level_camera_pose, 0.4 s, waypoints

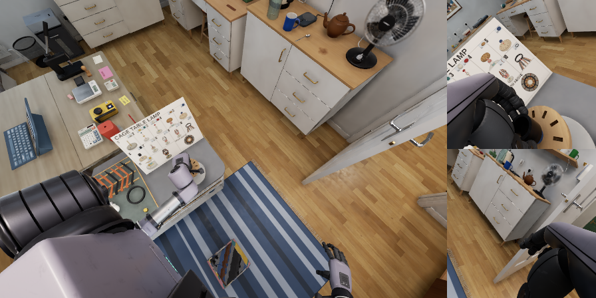R 428 850 -155, 6 97 23, 39 -24 89, 96, tips 15 -12 123, 26 106 124, 5 106 125, -16 106 122, -40 102 103. L -181 831 259, 1 100 0, 29 0 -96, 35, tips 15 -21 124, 23 -71 125, 5 -71 125, -11 -40 66, -27 -38 59. Base. Head 44 67. Camera 1008, 0 92 39, 100 0 0
R607713211506597523539476589096t500500500i500500500m500500500r500500500l500500500 L455708315501600500529500404035t500500500i500500500m500500500r500500500l500500500 B500500500 E500500

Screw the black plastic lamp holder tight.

R607713211506597523539477589096 L455708315500600500537500407014t502477495i499514498m500513496r500500498l500500499
